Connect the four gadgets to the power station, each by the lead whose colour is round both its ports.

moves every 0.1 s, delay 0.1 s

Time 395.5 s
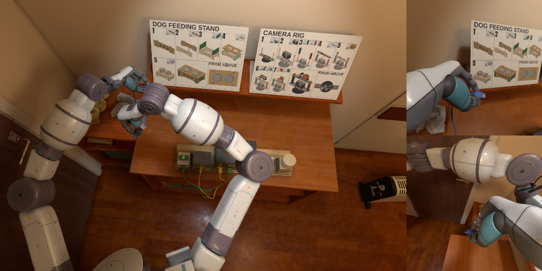C568 R425750359499598478407507537000t521542653i524568655m509556579e544742320 L430751414561579496498497400001t523457653i532427655m509444579e339743295

L500501500
Li499526488
Lt504474491i504522492
hold
Lt500474491i504522491
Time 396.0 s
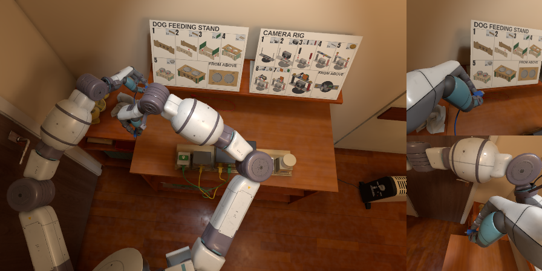C568 R425750359499598478408507537000t521542653i524568655m509556579e544742320 L430751414561579496498497400003t530460653i524428654m509444579e339743295

Lt499476491i504524490
hold
hold
Lt498476491
hold
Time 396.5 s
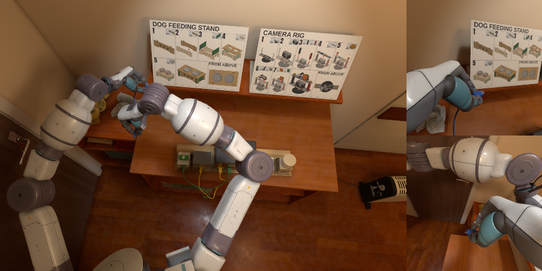C568 R425750359499598478408507537000t521542653i524568655m509556579e544742320 L430751414561579496498497400003t529458653i524427655m509444579e339743295

hold
hold
hold
hold
hold
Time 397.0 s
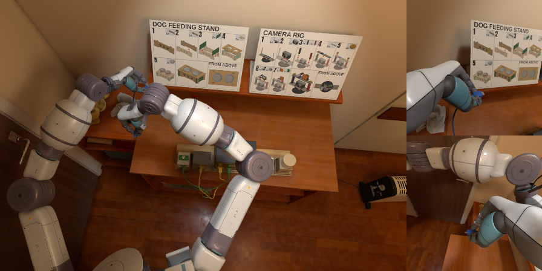C568 R425750359499598478408507537000t521542653i524568655m509556579e544742320 L430751414561579496498497400003t526458653i524427655m509444579e339743295

Lt500476492i505525490
B499499500
B496497499
B492494499
B488490498
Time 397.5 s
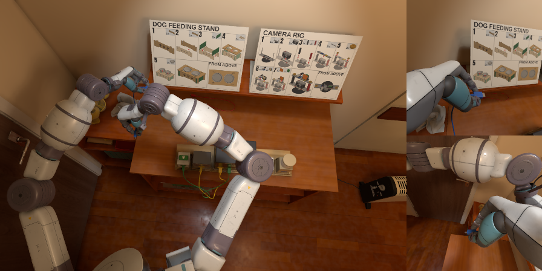C568 R425750359499598478408507537000t521542653i524568655m509556579e544742319 L430752414562579496498497400002t523458653i529427655m509444579e340743295

Li500526489 B484487498
B479483497
Lt506476492 B475480496
B472477495
Lt509476491i496525488 B468475495
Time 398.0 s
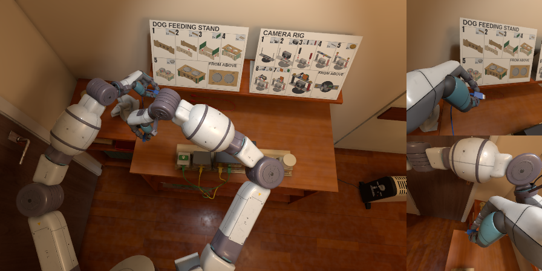C568 R436750353499598478408507538000t521542653i524568655m509556579e555742312 L442752408562579495497496400001t520458653i533428655m509444579e350743290

B465472495
B462469494
Lt509476491 B459467494
B456465493
Lt510476492i496526488 B454464493
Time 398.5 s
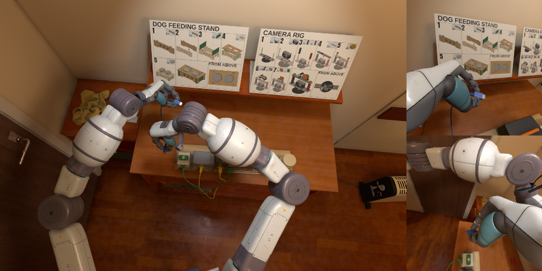C568 R459750340498598478409507540000t521542653i524568655m509556579e577742297 L465751395561579494495497400001t521458653i533429655m509444579e372743279

B452462492
Lt510475491i498525488 B450460492
Li501522491 B449459492
B448459492
Lt501473490i504521491 B447458492
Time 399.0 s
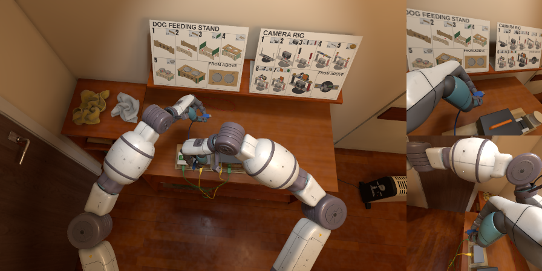C568 R490750322498598478410507542000t521542653i524568655m509556579e606742276 L497751377561579492492497400004t530460654i524429654m509444579e400743263

B447458492
Lt499474491 B448458492
B448459492
B449459492
Lt499475491i504523490 B450460493
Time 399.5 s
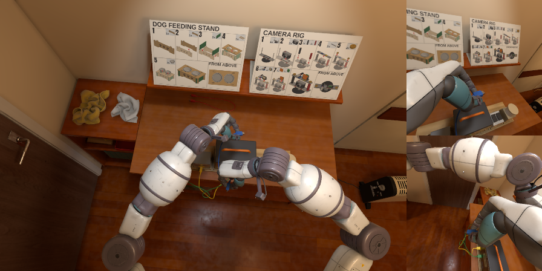C568 R522750301497598478411507545000t521542653i524568655m509556579e637742252 L531751356561579491489497401003t529459653i524427654m509444579e431743245

B452461493
B453463493
B456465493
Rt504513496i502488496 Lt499476491i503524490 B458467493
B461469494
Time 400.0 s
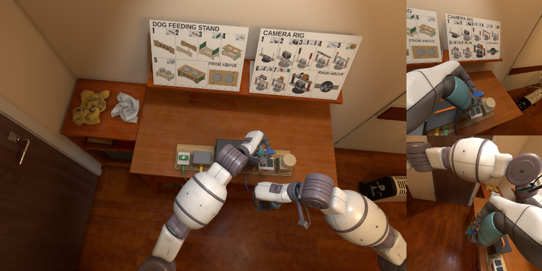C568 R551750282496598478412507547000t521542653i524568655m509556579e664742230 L562751336560579489487497401003t527459653i525427654m509444579e458743228

B464472494
B468474495
B471477496
B475480497
Rt502512497 B479483497
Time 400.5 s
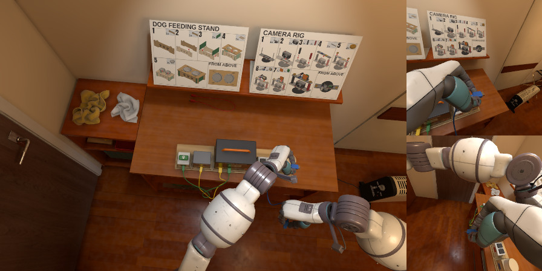C568 R573750266496598479413507549000t522542653i524569655m509556579e687743211 L585751320560579488485497401003t525459653i524427654m509444579e481743213

B483486497
B487489498
B492493498
B496497499
hold
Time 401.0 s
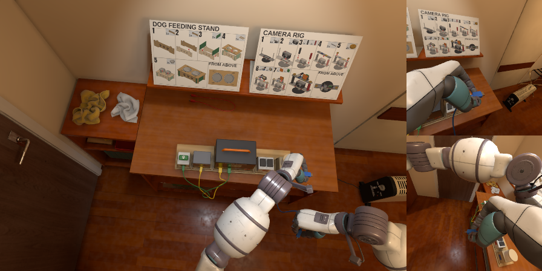C568 R581750260496598479414507550000t522542653i524569655m509556579e693742205 L593751314560579488484497401003t525459653i524427654m509444579e487743209

Lt500475491
hold
hold
hold
hold
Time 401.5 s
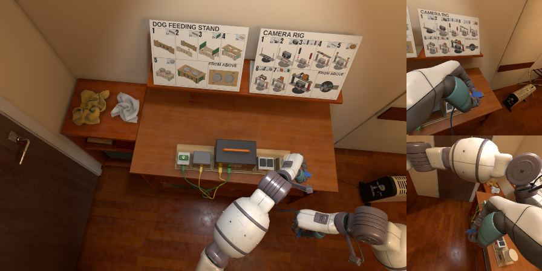C568 R581750260496598478414507550000t522542653i524569655m509556579e693742205 L593751314560579487484497401003t522459653i524427654m509444579e487743209

hold
hold
hold
hold
hold
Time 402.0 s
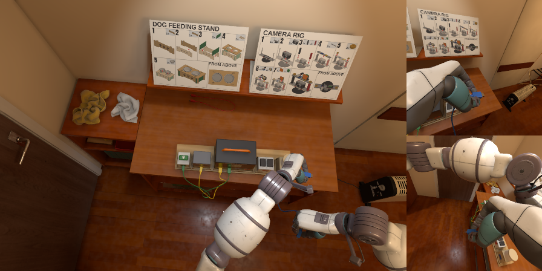C568 R581750260496598479414507550000t522542653i524569655m509556579e693742205 L593751314560579487484497401003t522458653i524427654m509444579e487743209

Rt501512496
hold
hold
hold
hold
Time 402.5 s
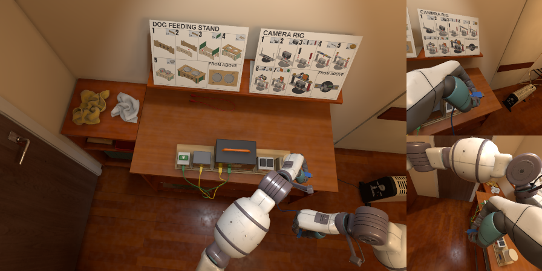C568 R581750260496598479414507550000t522542653i524569655m509556579e693742205 L593751314560579487484497401003t522458653i524427654m509444579e487743209

hold
hold
hold
Le501506502
L500499500e503518505
Re500500500 Le505527507
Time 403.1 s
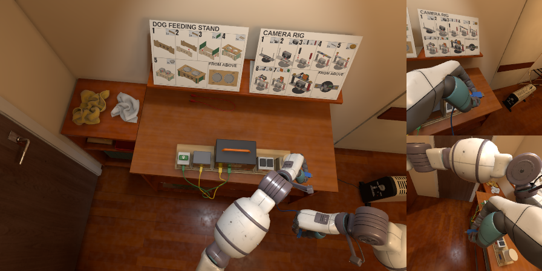C568 R581750260496598479414507550000t522542653i524569655m509556579e693742205 L593751314560579487484497401003t522458653i524427654m509444579e487743209

Le507530507
L500499501e510528507
Le513529507
Le514528506
Le517529506
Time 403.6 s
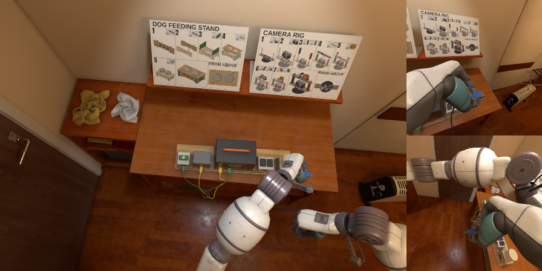C568 R581750260496598479414507550000t522542653i524569655m509556579e693743205 L593751314560579487484496401003t522458653i524427654m509444579e492757213

L500500500501500500500e517529505
Le520527505
L500499500e522525504
L500499500e526523504
Le527521503
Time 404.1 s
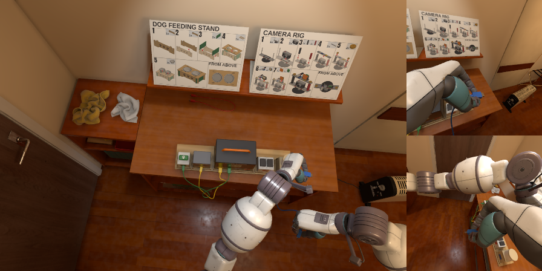C568 R581750260496598478414507550000t522542653i524569655m509556579e693742205 L593751314560579488484497401003t522458653i524427654m509444579e501771215

Le526520501
L501500500e529517501
L500499500e530517499
Le532514499
Le529510499
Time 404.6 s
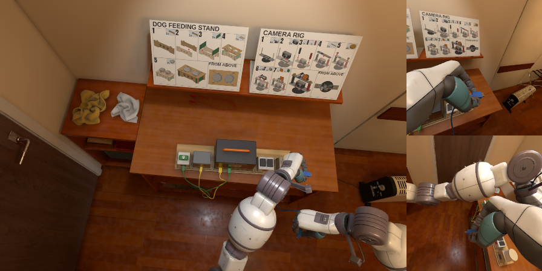C568 R581750260496598478414507550000t522542653i524569655m509556579e693742205 L593751314561579487484497401003t522458653i524427654m509444579e515781216

L501500500
hold
L500500500500499500500
L500499500
hold
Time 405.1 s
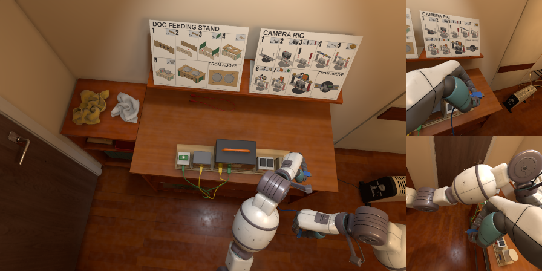C568 R581750260496598479414507550000t522542653i524569655m509556579e693742205 L593751314561579488484497401003t522458653i524427654m509444579e522784216

hold
R502505503500502502500 L496506499500497500500
R505512507499506506500 L490515499500492499500e484522498
R509522512499510510500 L483527499500485498500e466535495
R511529516499514514500 L478536499500480497500e451538492
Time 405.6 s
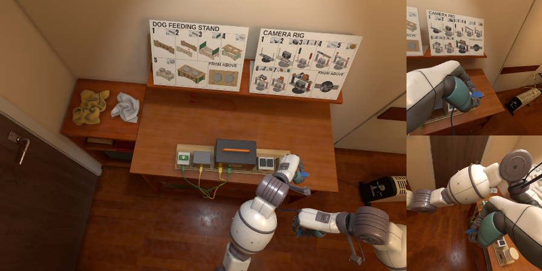C568 R582753262490597478416503554000t522542653i524569655m509556579e695745204 L591755314562578492492497400003t522458653i524427654m509444579e519788215

R513535519500516516500 L475542497501477497500e442536488
R514538519500516517500 L474544497501476497500e445532485
R512543519501516516500 L474544496501476497500e452528484
R511548519500515515500 L474544497500475496500e466529484
R509551519500514513500 L474544498501475497500e479533484
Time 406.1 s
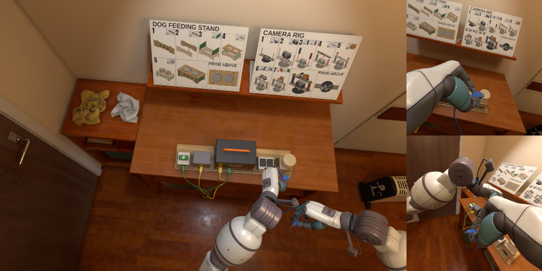C568 R587771272460590486435483575000t522542653i524569655m509556579e710759193 L578776315563575521533499406003t522458653i524427654m509444579e494805209

R508552518500514512500 L475544499501475497500e490535485
R506552517500513511500 L475544499501475498500e495535485
R506552516500512510500 L475543499502475498500e498532485
R506552517501512510500 L475543499502475498500e502530485
R506552516501512510500 L475544499502475499500e505528486
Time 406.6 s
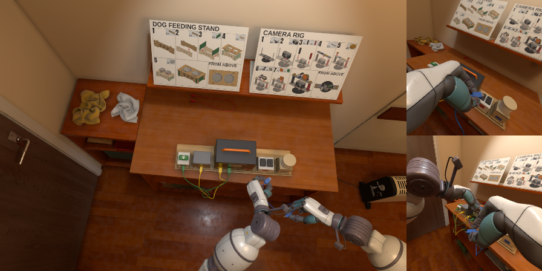C568 R590799282440580498460472588000t522542653i524569655m509556579e718772183 L563800315550570551573499431003t522458653i524427654m509444579e487826200

R506552516502512509500 L476544500502475499500e508526488
R505549516502512509500 L477542500502475499500e510523490
R504545514503510508500 L479538501502477499500e511519492
R504539512503508507500 L482533501502480500500e512515494
R503534511502508506500 L484529501501483501500e512511495
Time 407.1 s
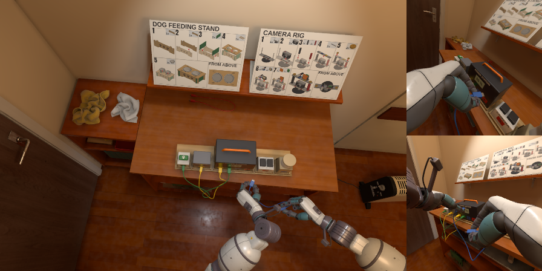C568 R592821289430571511480465592000t522542653i524569655m509556579e719780182 L551819315529567569592499462003t522458653i524427654m509444579e490836195

R503532511502508506500e497536497 L486528500501484500500e512510496
R503531510503507505500e496538495 L487527501501485500500e512509497
R504530510503507505500e495541494 L488528501501486500500t501476491e512509497
R503529510503507505500e493544492 L488527501501487501500e512508497
R503528510503507505500e492545491 L492528501501491500500e509509495
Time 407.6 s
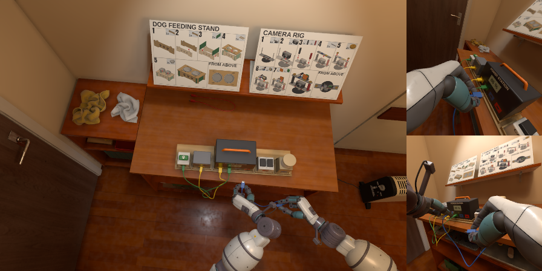C568 R594836294426563522494461592000t522542653i524569655m509556579e718797180 L544833316510565576599500487003t521458653i524427654m509444579e495841192

R503527509503506505500 L496529500500495500500e505510494
R502520506502504503500 L498522500t504475492
hold
hold
R500499499500501500500 L500499499
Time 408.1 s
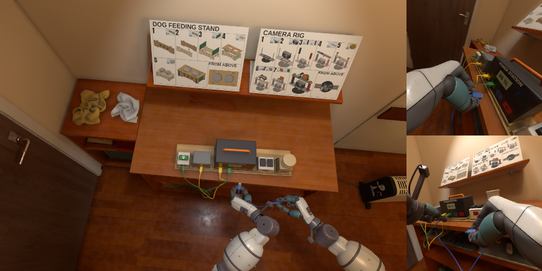C568 R595845298424559529502458591000t522542653i524569655m509556579e714814177 L542842316505564576600500493003t520458653i524427654m509444579e497845190

R500500500
Lt505475491i504524491
hold
hold
R499499500
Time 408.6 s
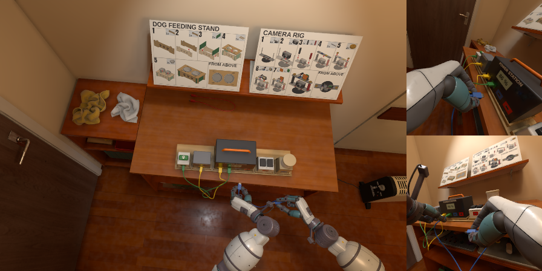C568 R595846298425559530503458591000t522542653i524569655m509556579e714814177 L542842316505564576600500493002t520458653i524427655m509444579e497845190

hold
R499500500 L499500501
hold
hold
hold
L500502510500498499500t506475491
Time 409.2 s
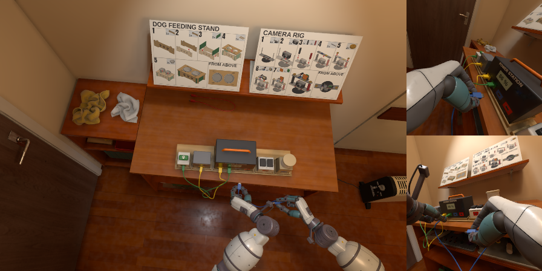C568 R594845298425559530503458591000t522542653i524569655m509556579e714814177 L542842316505565576600500493002t520458653i524427655m509444579e497845190

L499505521499496497500
L499507532499495496500e521484515
L499508535499495496500e522480517
L499505531499497497500
L500503522
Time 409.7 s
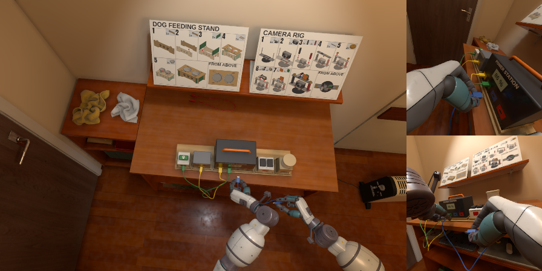C568 R594845298425559530503458591000t522542653i524569655m509556579e714814177 L541845327503565576600495499003t521458653i524427655m509444579e505839195

L501500511
L501500504
hold
hold
hold
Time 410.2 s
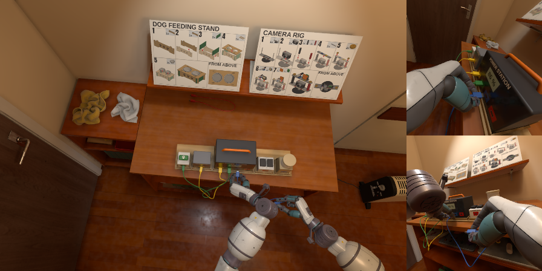C568 R594845298425559530503458591000t522542653i524569655m509556579e714814177 L541845333504566575600494500003t521458653i524427655m509444579e508836198

hold
hold
L502499503499500501500e501493504
L503499505498500502500e501487508
L502498506e499485510
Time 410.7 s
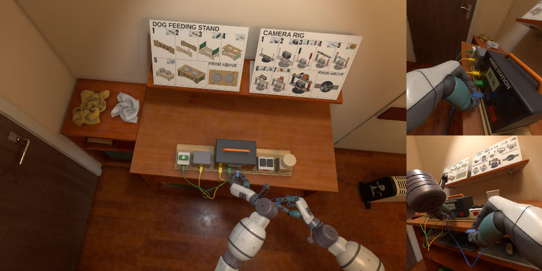C568 R594845298425559530503458591000t522542653i524569655m509556579e714814177 L541846333503566575600495500003t521458653i524427655m509444579e509835198

L501500505e498489507
L500500505e498491505
L500500504e498492505
L500500503e498494504
hold
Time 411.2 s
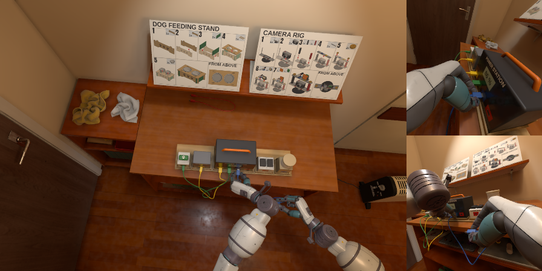C568 R594845297425559530503458591000t522542653i524569655m509556579e714814177 L542845336502567574600496501002t520458653i524427655m509444579e507829201

hold
hold
Lt507475491
hold
hold
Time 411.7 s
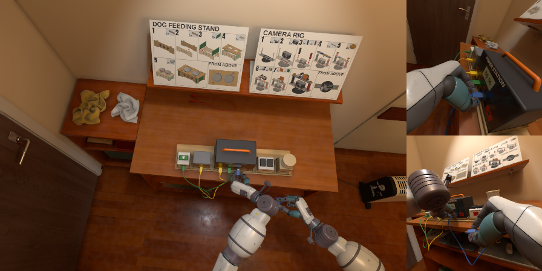C568 R594845298425559530503458591000t522542653i524569655m509556579e714814177 L542845336502567574600496501002t520458653i524426655m509444579e507829202

L501500504499499498500t507474490i504525489
L501500506499497497500e504490506
L501500507500497496500e503488507
L501500508500497497500e503487507
L501500509500497497500e505487506
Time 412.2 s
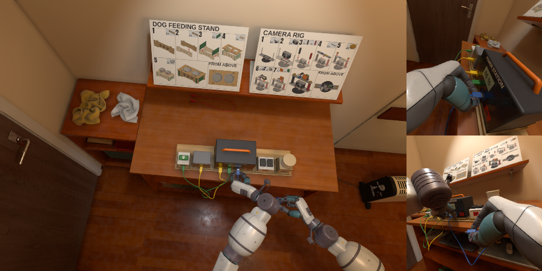C568 R594845297425559530503458591000t522542653i524569655m509556579e714814177 L542845336502567574600493504002t520457653i524426654m509444579e508827203

L501500510500497497500e505486507
L501501510t506474490i505527489e503487506
Le501490504
L501501504500502501500
L500502501500503502500
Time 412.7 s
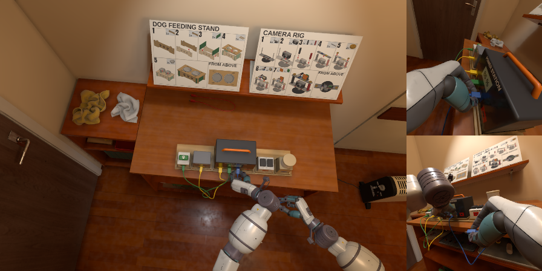C568 R594845297425559530503458591000t521542653i524569655m509556579e714814177 L542845338502567574599489508001t517456652i524425654m509444579e508822205

L500502500
L501502501500501501500
hold
hold
L501501503500498497500e502494502
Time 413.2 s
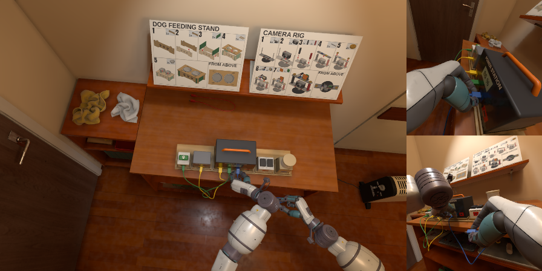C568 R594845298425559530503458591000t522542653i524569655m509556579e714814177 L542845338502567574599491505001t518456652i524425655m509444579e507822205

Rt501511497i502486495 L502501505500496495500e504490504
L502501505500496495500e505489505
L502502505500497496500e504492504
L501502503500500499500e502498502
L501502501500502501500e500504499
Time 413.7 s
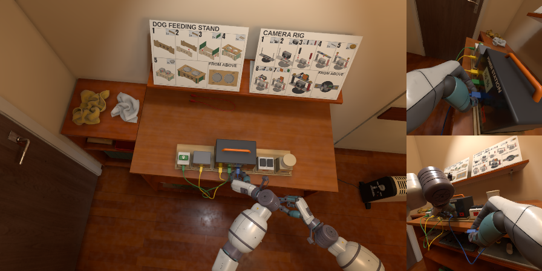C568 R594845297425559530503458591000t521542653i524568655m509556579e714814177 L542845338502567574598485511001t516456652i524425655m509444579e507819206

L501502501500502502500
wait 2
Lt505481494i503521493
Lt502494498i501507498
Lt500501500i500500499
Li500499500
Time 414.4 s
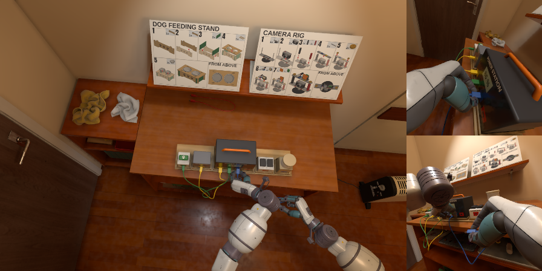C568 R594845297425559530503458591000t521542653i524568655m509556579e714814177 L542845338502567574599487509002t517456652i524424655m509444579e507820206

Lt500501500
hold
Lt500503500i500499500
Lt501504500i500498499
Li500498499
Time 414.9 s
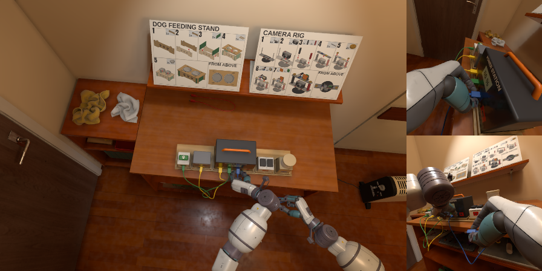C568 R594845298425559530503458591000t521542653i524568655m509556579e714814177 L542845338502567574599487509006t517459652i524422655m509444579e507820206

Lt500501500i500498499
hold
L499500499500501501500
L499500499500502502500i499498501
L498500499500502502500i499498501
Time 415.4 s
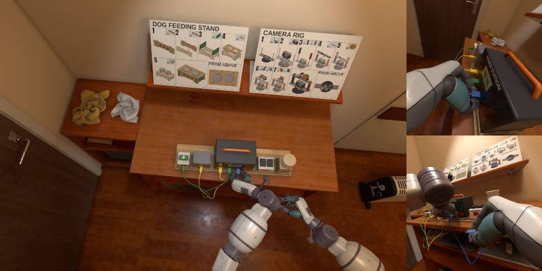C568 R594845298425559530503458591000t521542653i524568655m509556579e714814177 L542845338502567574599488509008t517461652i524421654m509444579e507820206

hold
L499501500
Li500498501
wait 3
Lt502503500i500497500m500502504
L499502501t503503501i500496500m500501504
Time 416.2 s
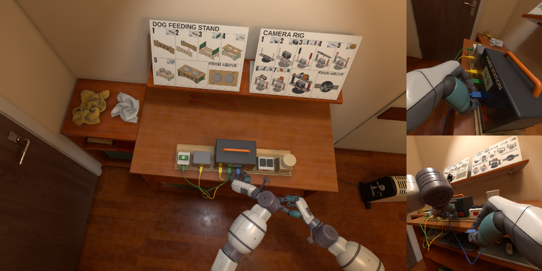C568 R594845298425559530503458591000t521542653i524568655m509556579e714814177 L542845338502567574599489507009t517461652i523420655m509444579e506821206

L499501501t503503501m500501509
L499500500500501501500t502502501i499496501m500499506
L498499495501504503500i499495501m500500504
L498500490502507506500m500500503
L498500487503509507500i499497500m500500503
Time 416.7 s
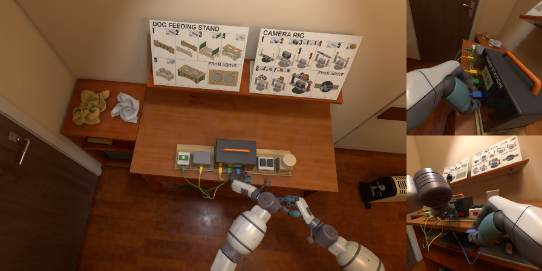C568 R594846298425559530503458591000t521542653i524568655m509556579e714814177 L542845337502567574600492504014t521465653i523417655m509445588e505821205

L499500487503509507500i499500500m500500503
L500500492502506504500t501500500i500503499m500500503
L501501497501503502500
L501500500i500503500
hold
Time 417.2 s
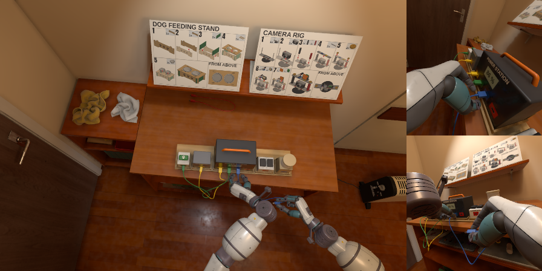C568 R594845298425559530503458591000t521542653i524568655m509556579e714814177 L542845333505564576600500493013t521465653i523417655m509446592e496826202

Li500501500
L499501500t500497500i500503500
L500502500t500496500i501506500
Lt500496500
L500499500t500496500i501506500
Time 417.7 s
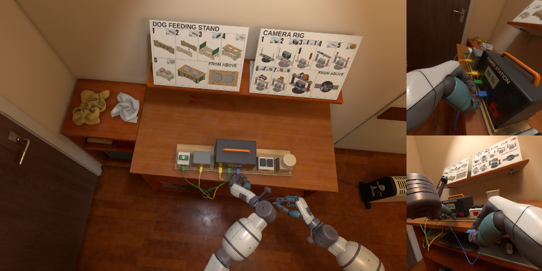C568 R594845298425559530503458591000t521542653i524568655m509556579e714814177 L542846333505564576600500493008t522462653i523422655m509446593e495826202

Lt500496500i501506500
Lt500496500i501506500
Lt500496500i501506500
Lt500496500i500501499
L501500501500499499500t500496500
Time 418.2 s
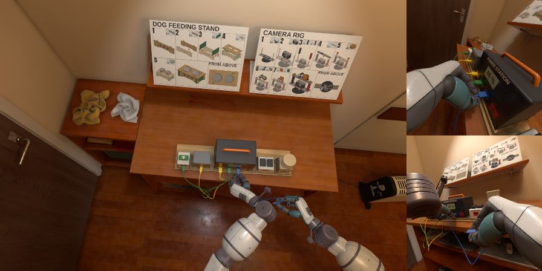C568 R594845298425559530503458591000t521542653i524568655m509556579e714814177 L541845333505564576600500493000t522456653i525429656m509446593e495826202

L501500503500497496500t500496500
L501500505500496494500t499500500i500501500
L501500505499495493500t500495498i501507498m500500499
L501500505499494493500m500500498
L501500506500494494500m500500497
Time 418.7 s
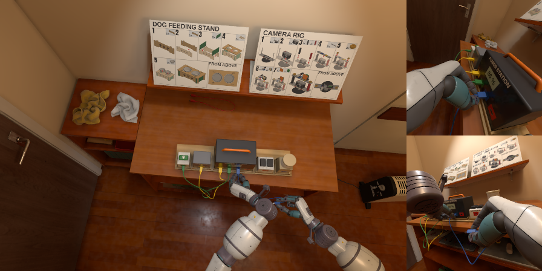C568 R594845297425559530503458591000t521542653i524568655m509556579e714814177 L541845333505565576600492500000t520454653i524429655m509446592e498826202

L501500506500496495500
L501500506500497497500m500500498e505494504
L501500504500501501500e499495502
L501501501501507508500
L500501500501509510500
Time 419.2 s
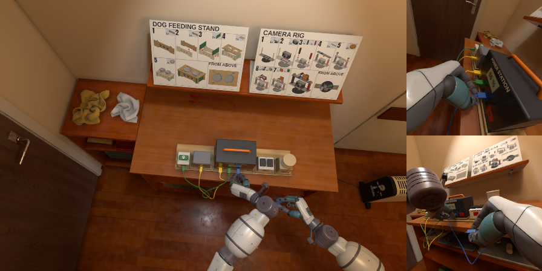C568 R594845297425559530503458591000t521542653i524568655m509556579e714814177 L542845334505565576599488504000t519453652i524429655m509446589e501825203

hold
hold
hold
Re499504499
Re498511496
Re496516494 L501501501500501501500
